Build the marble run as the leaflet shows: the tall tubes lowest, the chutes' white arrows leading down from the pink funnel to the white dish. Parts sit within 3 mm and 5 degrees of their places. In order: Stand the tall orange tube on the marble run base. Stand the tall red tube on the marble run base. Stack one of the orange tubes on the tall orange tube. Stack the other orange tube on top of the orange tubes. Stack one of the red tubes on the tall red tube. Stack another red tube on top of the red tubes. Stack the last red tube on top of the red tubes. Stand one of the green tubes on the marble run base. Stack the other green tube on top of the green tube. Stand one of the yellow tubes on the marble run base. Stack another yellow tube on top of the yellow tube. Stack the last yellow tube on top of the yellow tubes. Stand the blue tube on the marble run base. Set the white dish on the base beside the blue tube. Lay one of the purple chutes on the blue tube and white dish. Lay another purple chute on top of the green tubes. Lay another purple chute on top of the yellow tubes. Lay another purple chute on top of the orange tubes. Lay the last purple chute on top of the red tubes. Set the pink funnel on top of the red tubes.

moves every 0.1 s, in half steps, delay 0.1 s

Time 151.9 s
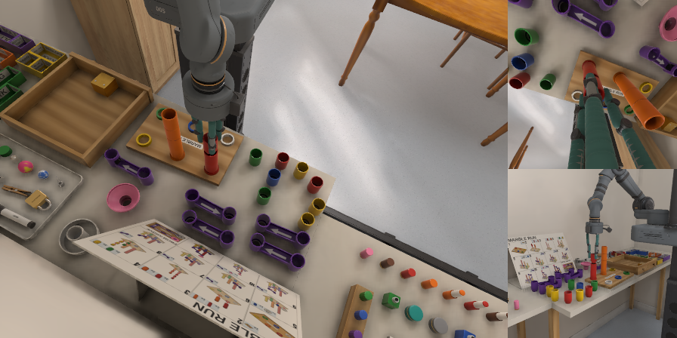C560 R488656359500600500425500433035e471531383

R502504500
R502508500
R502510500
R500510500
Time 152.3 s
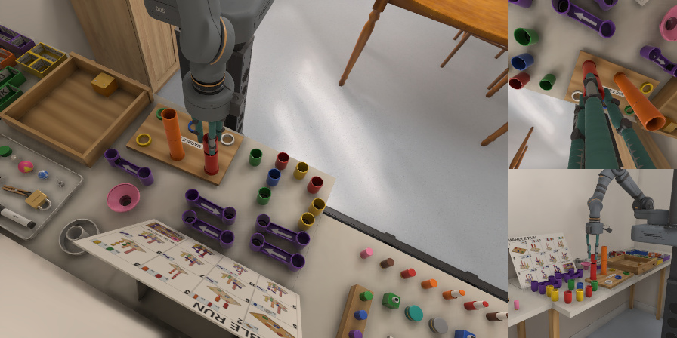C560 R489657359500600500425500434035e472532382

R500512500
R500512500
R500508500
R500504500
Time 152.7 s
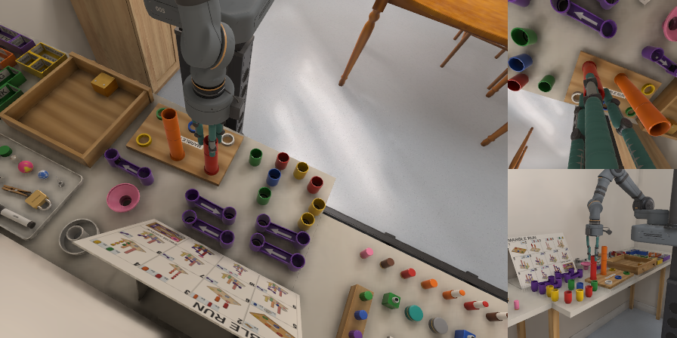C560 R489660359500600500425500433035e472534381

hold
hold
R500502500500500500514
R500500500
hold
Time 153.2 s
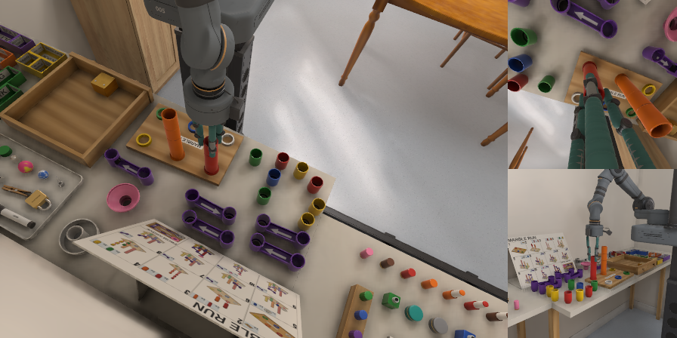C560 R489660359500600500425500433038e472534381

hold
hold
hold
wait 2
R500478500
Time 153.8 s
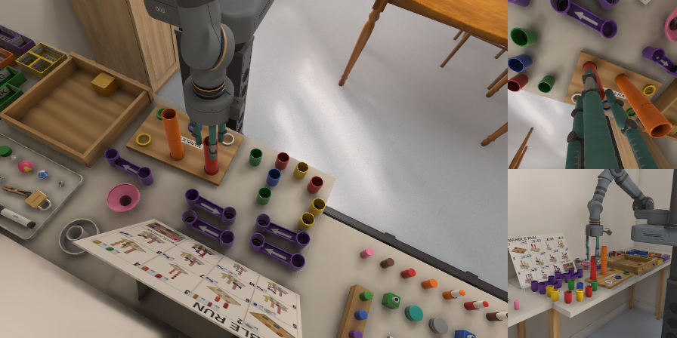C560 R489660359500600500425500433049e472534381

R500452500
R504430500
R512424503500498500500
R526444506
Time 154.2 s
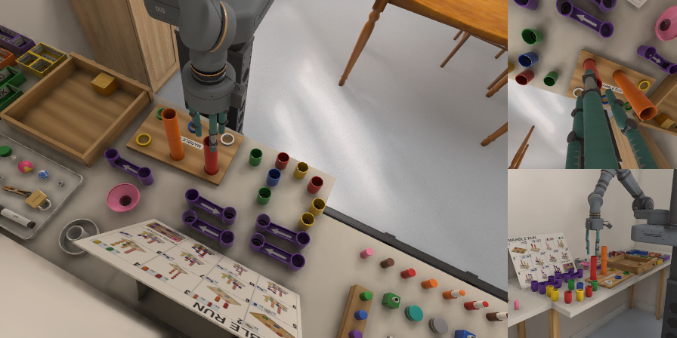C560 R489648359500600500425500433049e469527385

R539474508500498500500
R563508510500496500500
R581534513502496500500
R587548516502496500500
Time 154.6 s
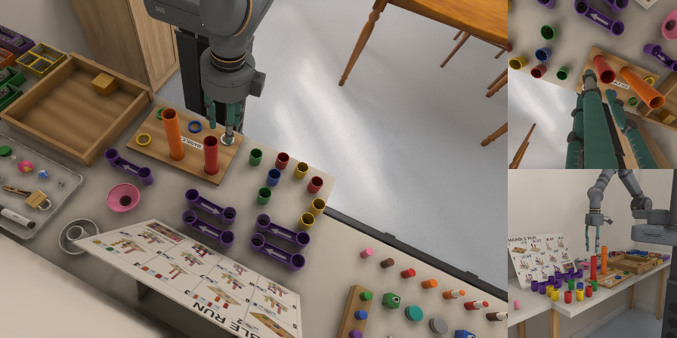C560 R500645361500600500427500432049e472524389

R587552514500494500500
R585552514498494498500
R583552513498494498500
R581554511
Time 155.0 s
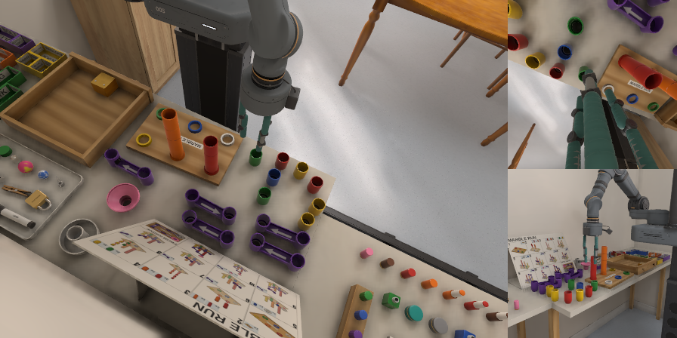C560 R521658365499600500430500428049e494536384

R582554509500496498500
R578556507500496498500
R566556506498496498500
R542552504
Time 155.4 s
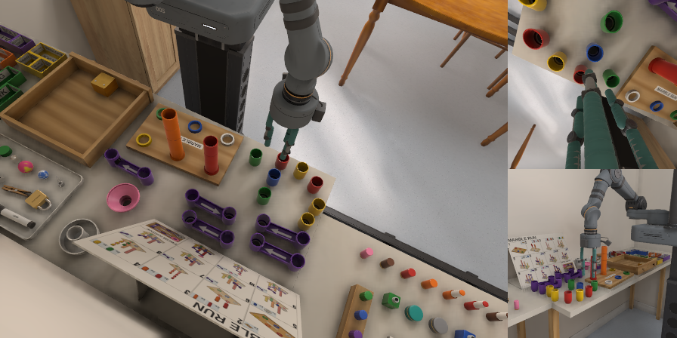C560 R536669366499600501432500427049e506545383

R518542502
R504524498
R500506498500498498500
hold
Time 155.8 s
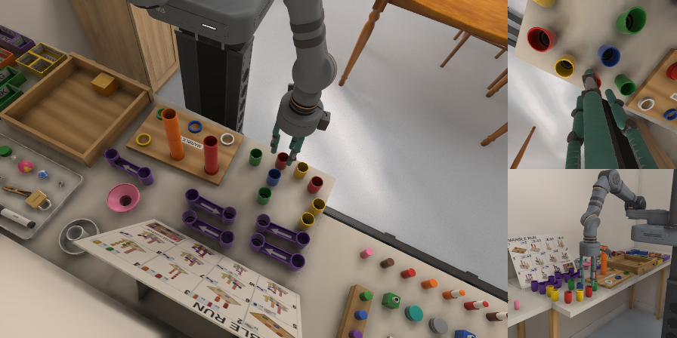C560 R540676367500600500433500426049e513553382

hold
R500526500
R500550498
R498550498
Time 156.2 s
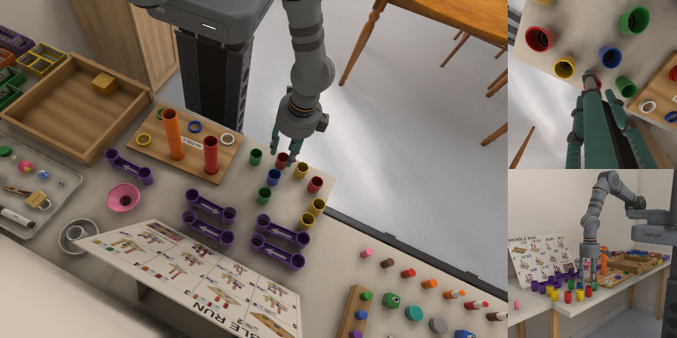C560 R540680367500600500433500426049e513554381

R500536498500500498482
R500520500
hold
R500500500
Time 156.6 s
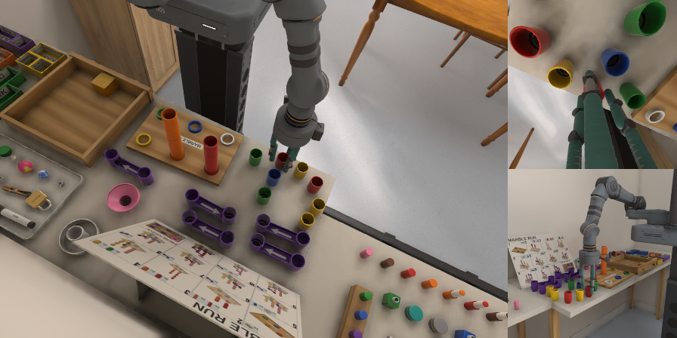C560 R540687366500600500433500426041e515561380

Re491506509
hold
hold
R500500500500500500493
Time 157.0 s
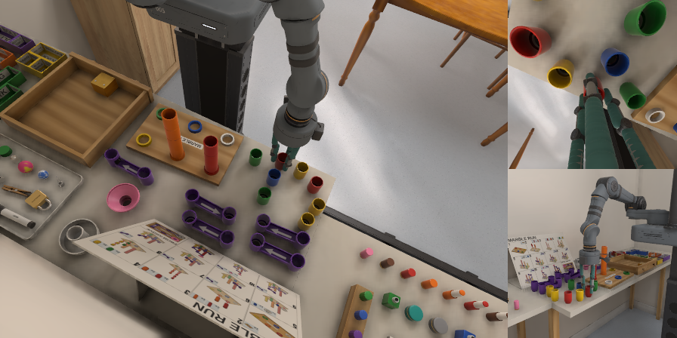C560 R540687366500600500433500426035e514561380

R500500500500500500504
hold
hold
R500476500
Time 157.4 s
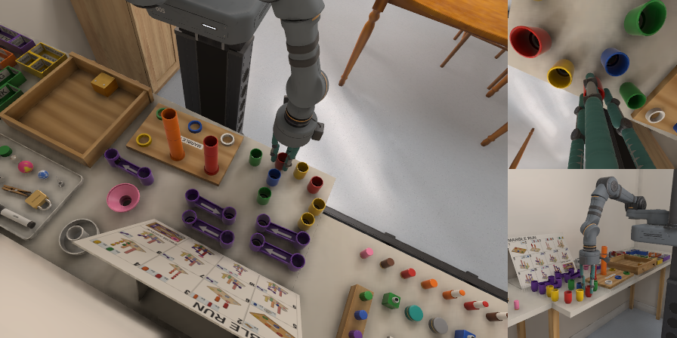C560 R540687366500600500433500426035e514561380

R500448500
R498424500
R494410499
R484404499
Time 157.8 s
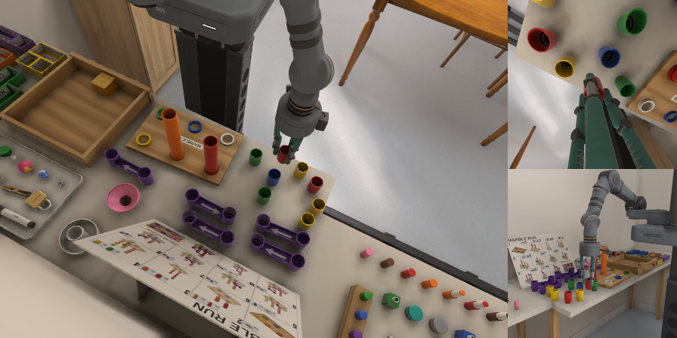C560 R540674366501600500433501426035e511553382

R472406498
R452416494
R435426490
R421438487
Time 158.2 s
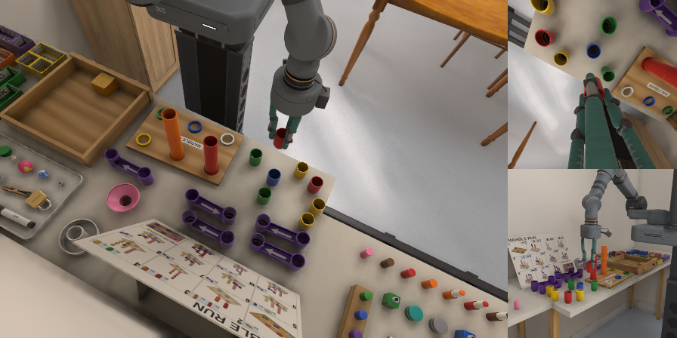C560 R532654365501600500433501426035e500537385

R413450486
R407460486
R405468488
R403476487
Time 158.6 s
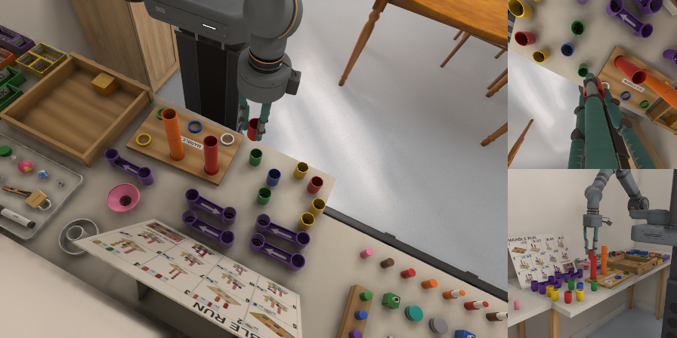C560 R513644363501600500433501426035e484527388

R401482485
R411494486500500504500
R425506489
R455520492
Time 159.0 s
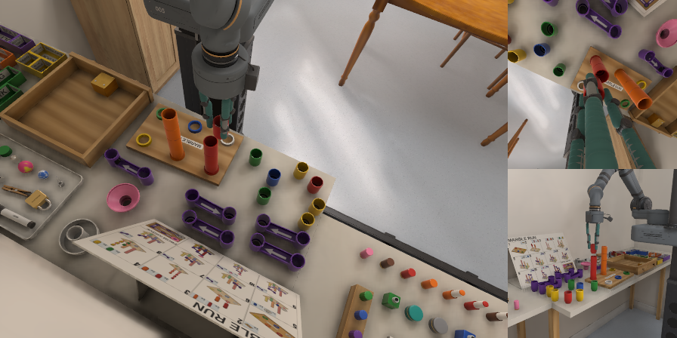C560 R491641360500600500433500426035e467522389

R482528496
R496520498
hold
hold
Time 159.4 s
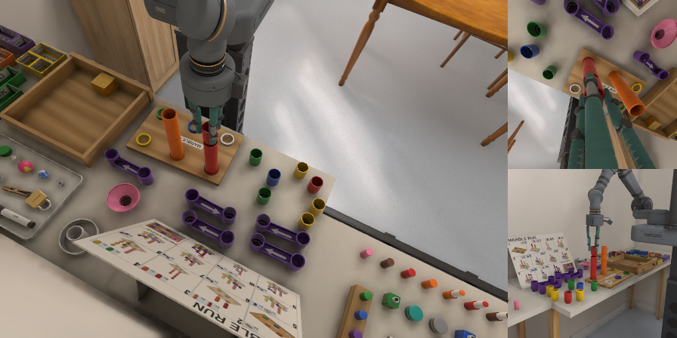C560 R489645359500600500433500426035e467524387

hold
hold
R502504500
R502506500e498508500
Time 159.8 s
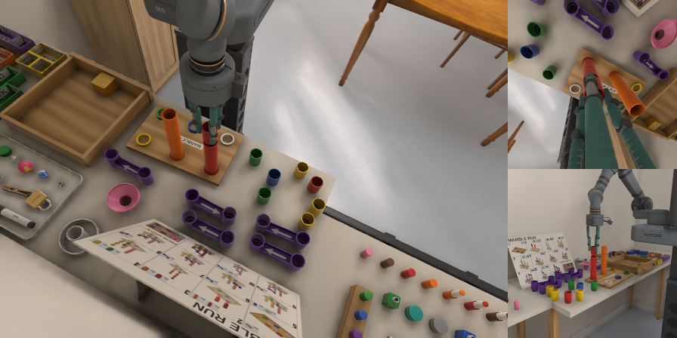C560 R489645359500600500433500426035e467524387

R502508500
R500510502
R500512500
R500512500
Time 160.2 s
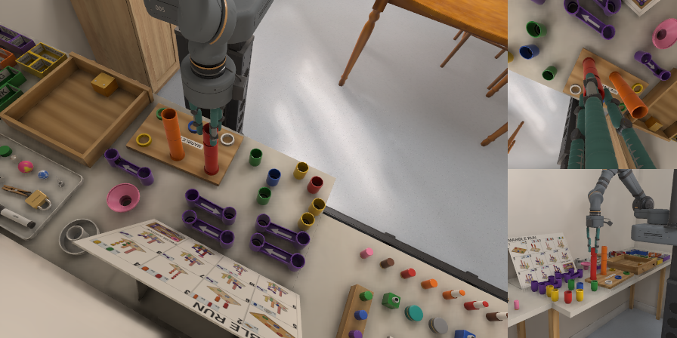C560 R489647359500600500433500426035e468525387

R500510500
hold
hold
R500500500500500500514
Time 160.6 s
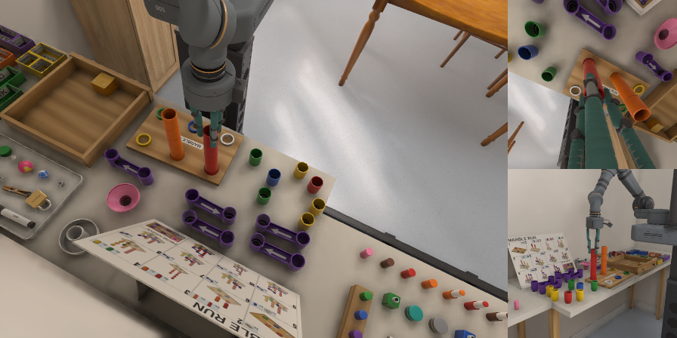C560 R489649359500600500433500426035e469526386

hold
hold
hold
hold
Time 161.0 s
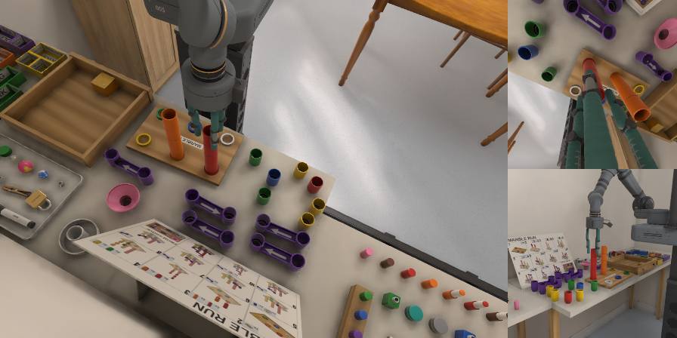C560 R489649359500600500433500426049e469526386

hold
R500476500
R502448500
R506426499
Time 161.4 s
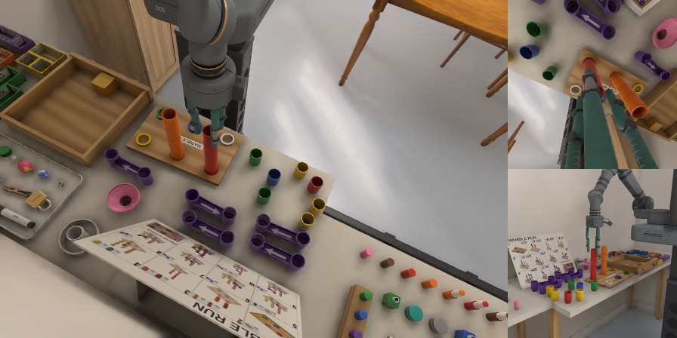C560 R489643359500600500433500425049e467523389

R512420499
R526442496500498500500
R545472492502496500500
R567508490502494500500
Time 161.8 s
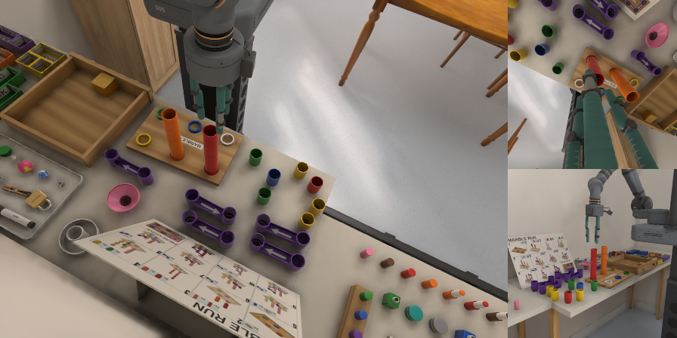C560 R495631358500600500434500425049e466519393

R583536487500492500500
R590550486500492500500
R590554486500492500500
R588554486498490500500
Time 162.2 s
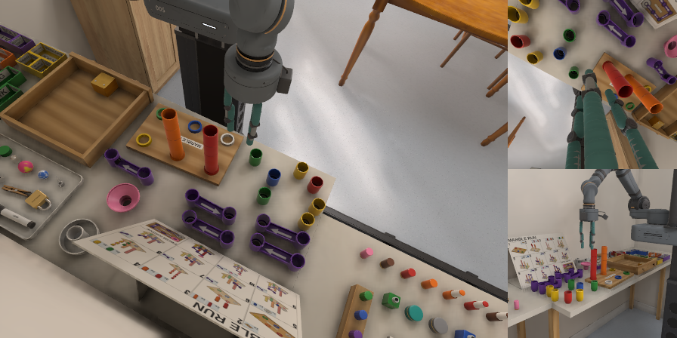C560 R513641355499600501439500421049e482526384

R588554486498490498500
R587554488498492498500
R589554488498492498500
R590554486498490498500
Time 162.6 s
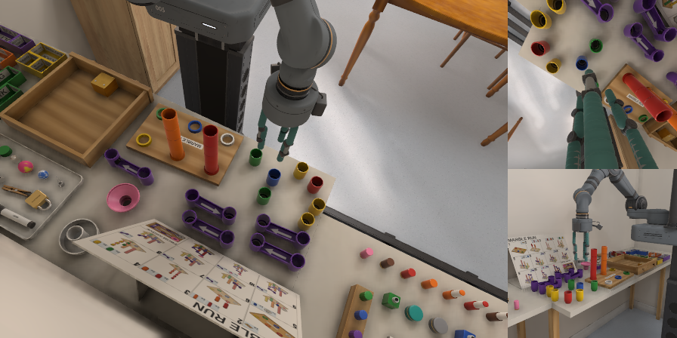C560 R530651353499600501444500417049e495535379

R590552484498490498500e566560484
R590552486498492498500
R588552486498492498500
R584554485498492498500
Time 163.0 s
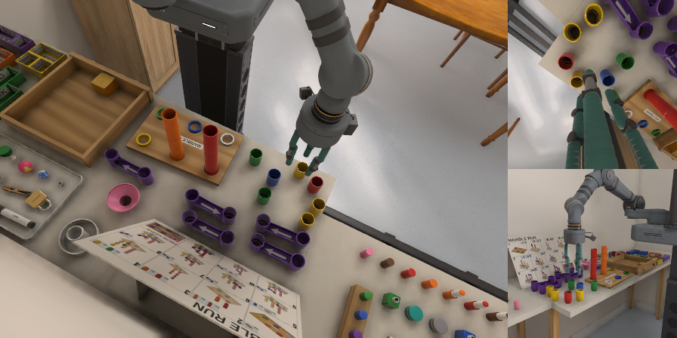C560 R549663350499600501450500414049e512548375

R575556487498494498500
R549552490498496496500
R522542496
R506524499
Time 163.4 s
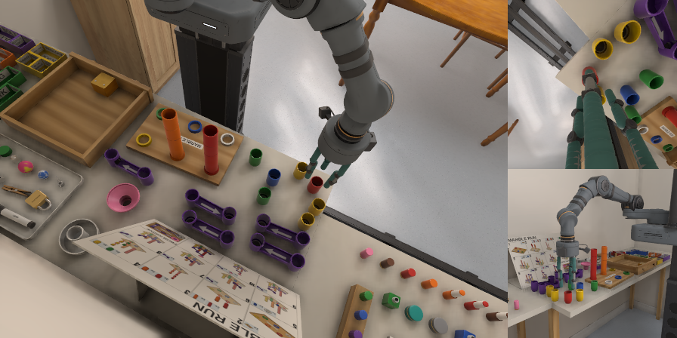C560 R563674348499600501453501412049e525561372

R502508498498500498500
R500500498
hold
hold
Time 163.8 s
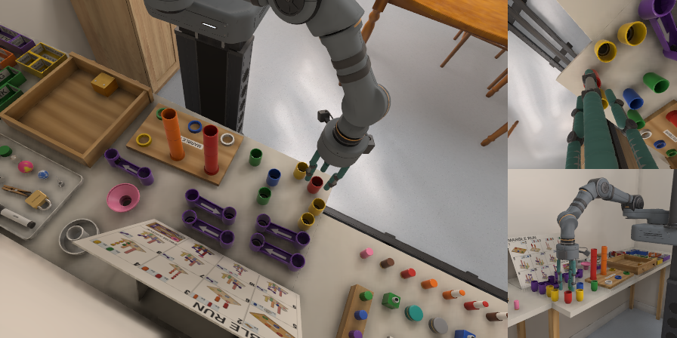C560 R563676348500600500453500412049e526564372

R500500500
R500514500
R500538500
R500550500
R500544500
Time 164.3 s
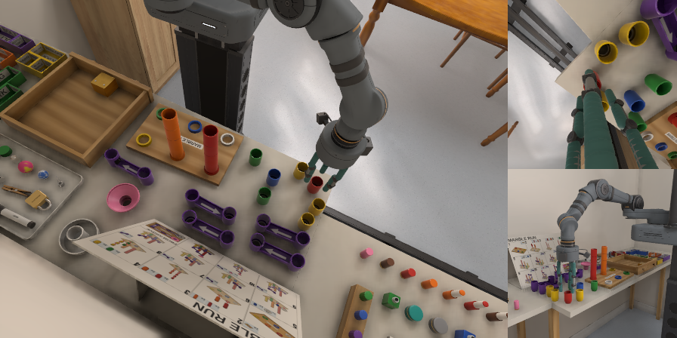C560 R563680348500600500453500412049e526567371

R502528500498500500482
R500514500
hold
hold
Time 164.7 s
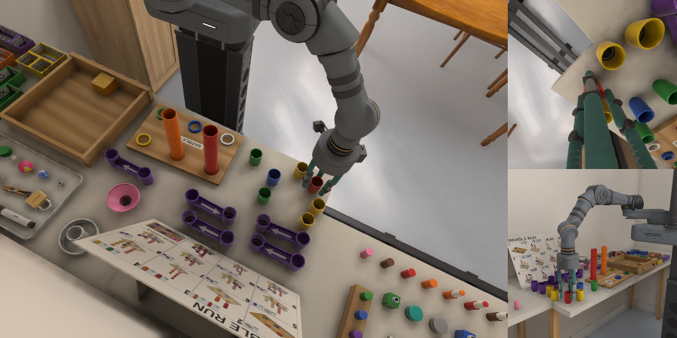C560 R563687348500600500453500412041e528572371

hold
hold
R500500500500500500493
R500500500500500500504
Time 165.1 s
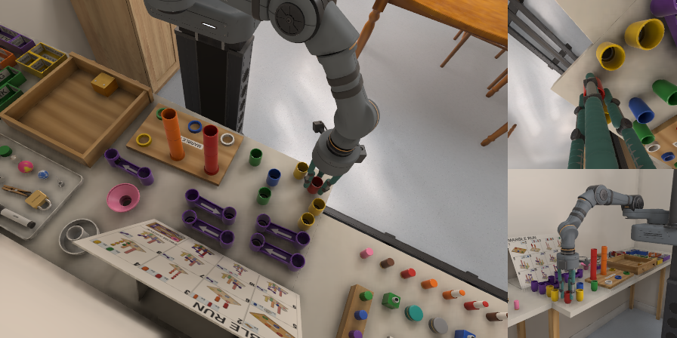C560 R563687347500600500453500412035e528572371

hold
hold
R500470500
R500440500
R498414502
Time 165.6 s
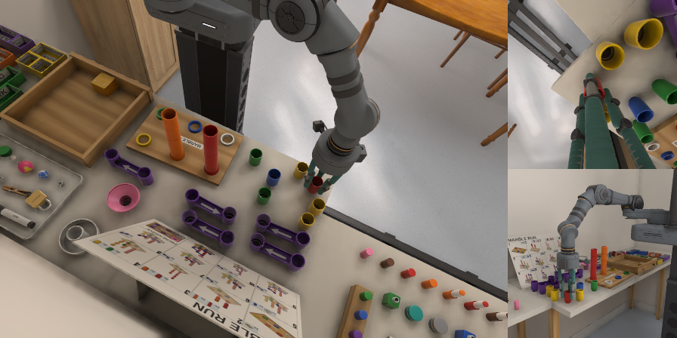C560 R563685347500600499453500412035e527570371

R496400502
R492394501
R484396503
R467402505502498502500
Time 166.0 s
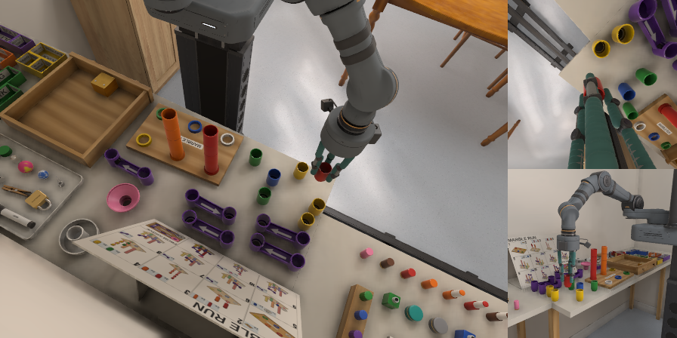C560 R562664348501600499453500412035e522554374

R449408510
R429424512
R413440512502498502500e420444521
R402454515
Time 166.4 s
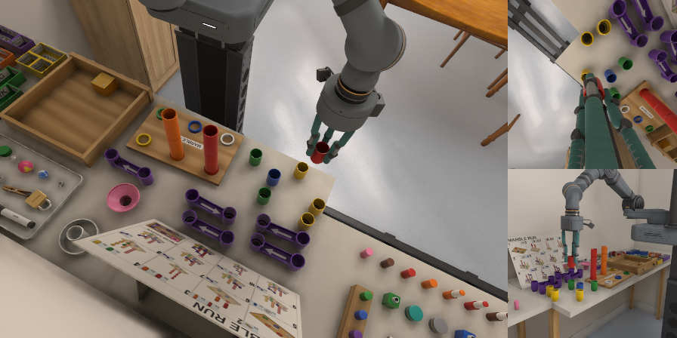C560 R550642350501600499454500411035e505536379

R398462517502498502500
R396470515502496502500
R394474517
R394478517502498502500
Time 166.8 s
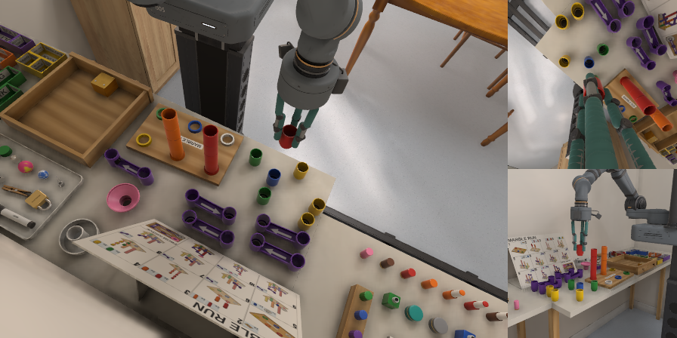C560 R531635353501600499456499410035e492528383

R394482517502498502500
R392484517502498502500
R392486515502498502500
R400494513502498502500
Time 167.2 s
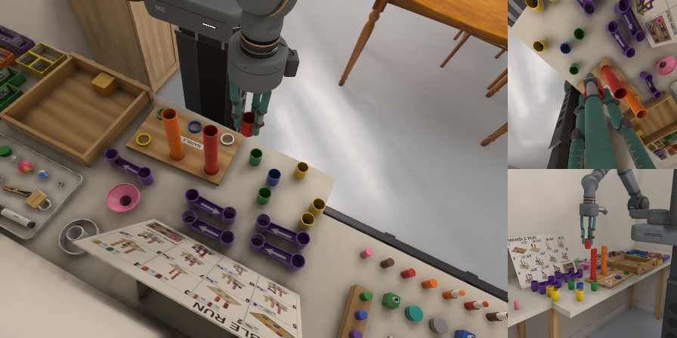C560 R508631357501600499458500409035e474520390

R413504512502498502500
R443520507
R474528504
R494520501
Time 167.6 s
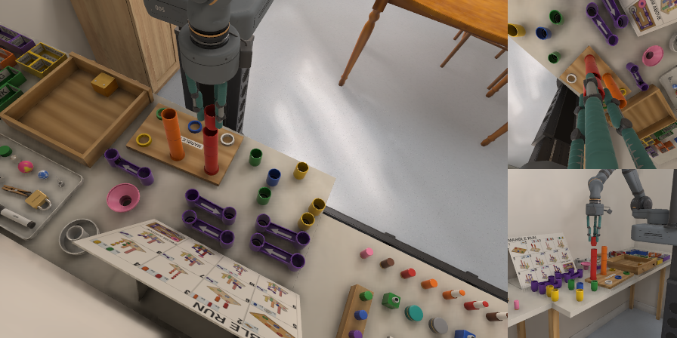C560 R489631359501600500459500409035e463517393

R502508500
hold
hold
hold
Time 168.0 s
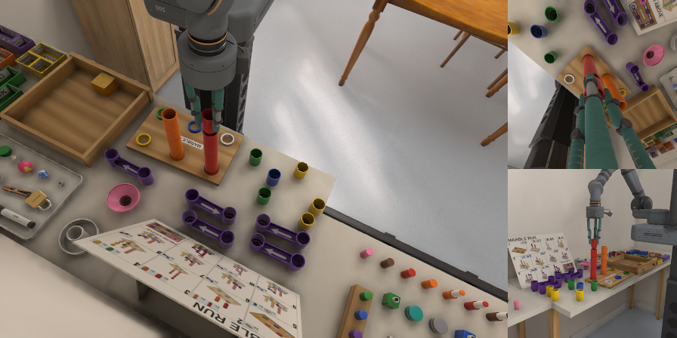C560 R489634359500600500459500409035e464518392

R500502498
R500506498
R500510498
R500512500
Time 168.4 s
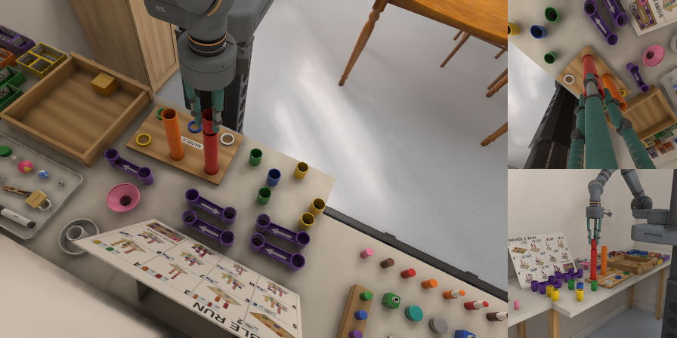C560 R489635359500600500459500409035e464519392

R500512502
R500510500
R500508500
R500506500
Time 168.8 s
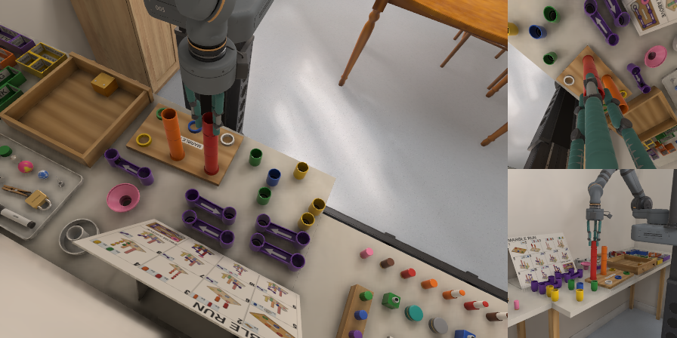C560 R489637359500600500459500409035e465520391

hold
hold
R500500500500500500514
hold
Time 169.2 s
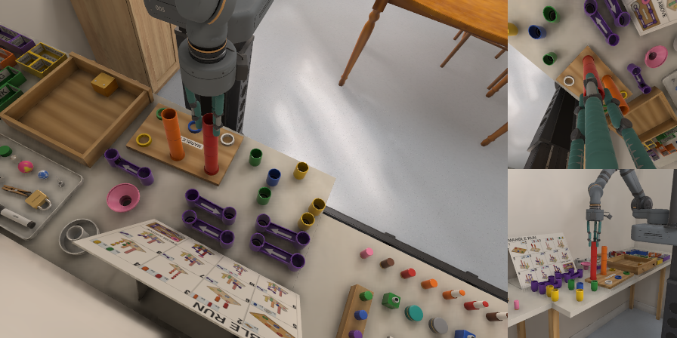C560 R489638359500600500459500409035e465520390

hold
hold
hold
hold
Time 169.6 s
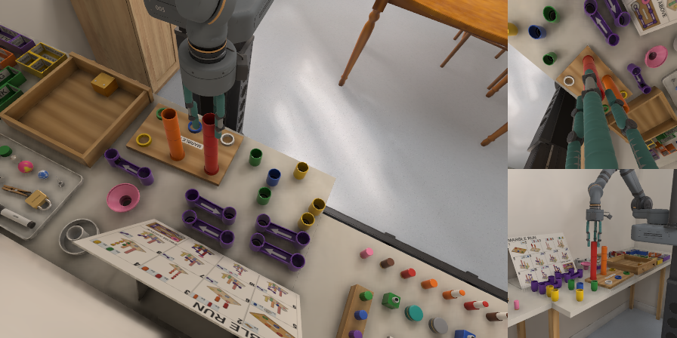C560 R489638359500600500459500409049e465520390

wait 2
R500472500
R500444500
R506422503
R514414505500498500500
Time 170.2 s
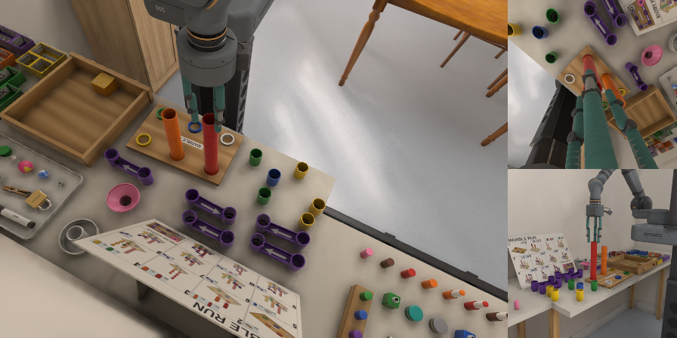C560 R489627359500600500459500409049e462516395

R529440511
R549478514502498500500
R572518520502496500500
R586546526500494500500
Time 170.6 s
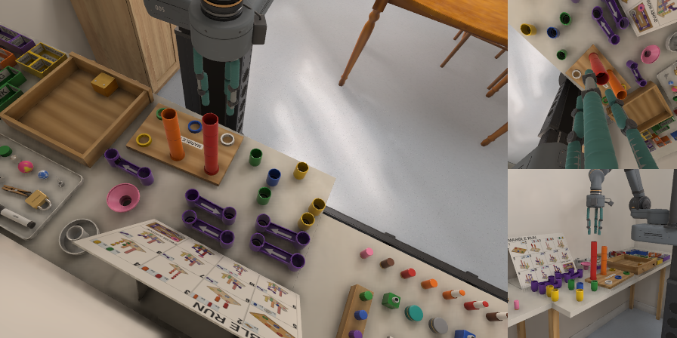C560 R499621362500600500461500408049e465514397

R586564528
R578574525500496500500e572538476
R563586520
R547596514500498498500
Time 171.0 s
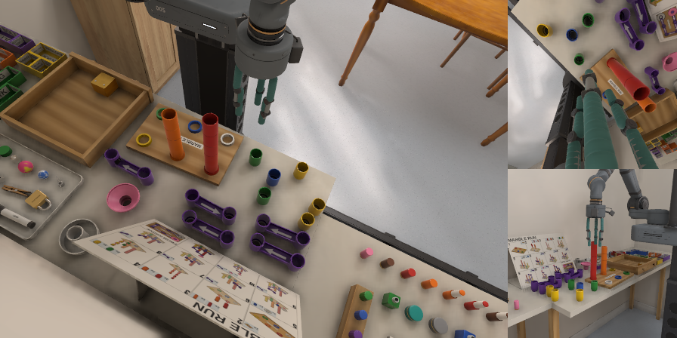C560 R515635367499600500464500407049e478520393

R529602509
R516610503
R508608501
R502604500
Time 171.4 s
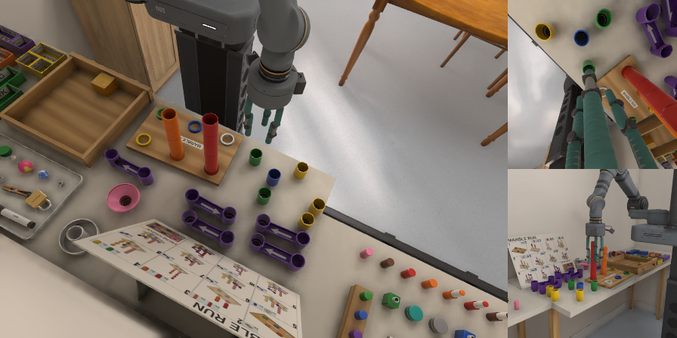C560 R520658368499600501464500407049e493533387

R500590500
R500570500
R498538500
Re492512505
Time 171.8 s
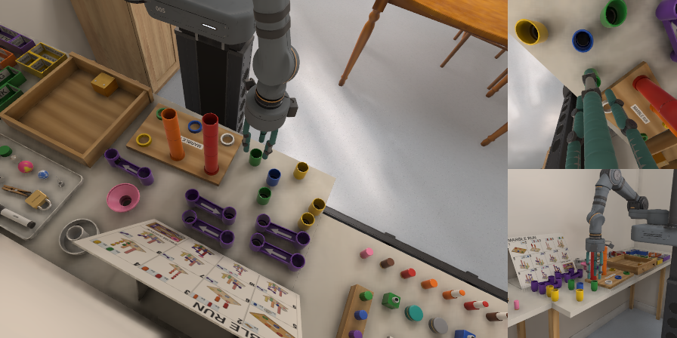C560 R520676369499600500464500407049e501548381

hold
R500498500
hold
hold
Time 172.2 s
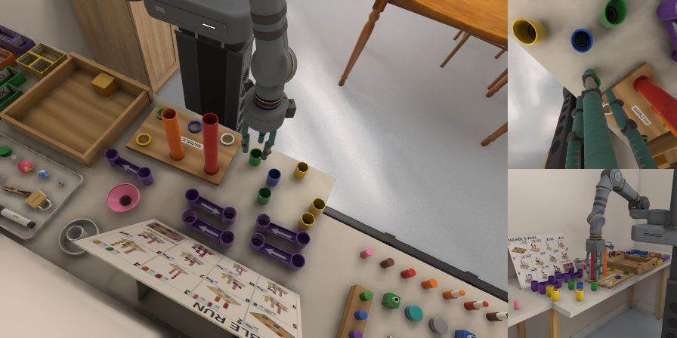C560 R520676369500600500464500407049e500548382

hold
R500526500
R502550498
R502550498500498500500
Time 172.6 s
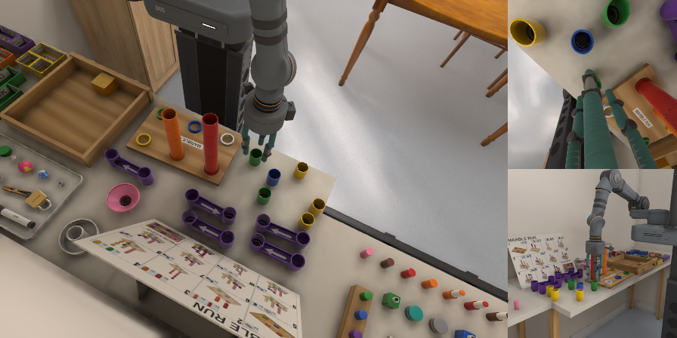C560 R520680369500600500464500407049e501550382

R500538500500498500482
R498520502
R500506500
hold
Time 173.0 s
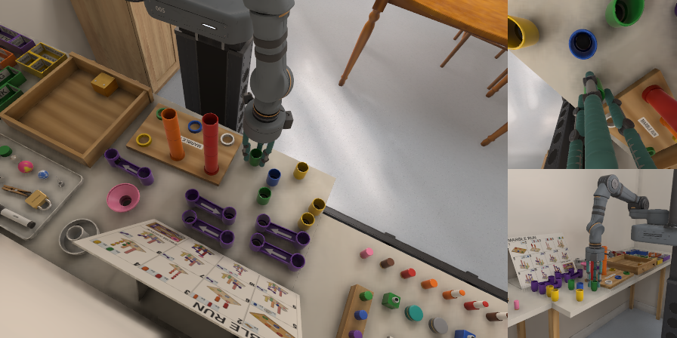C560 R520687368500600500465500406035e504557380

hold
hold
R496480502500500498494
R488458505
